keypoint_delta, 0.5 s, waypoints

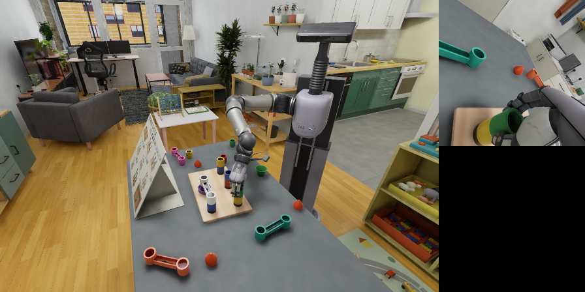R 73 558 619, 1 100 -4, -47 -3 -88, 26, tips 12 18 104, 20 57 105, 5 58 105, -8 36 47. Base. Camera 636, 0 49 87, 100 0 0

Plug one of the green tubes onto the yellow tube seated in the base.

R498499499504500510497500495t500495500i500505500m500505500r500500500
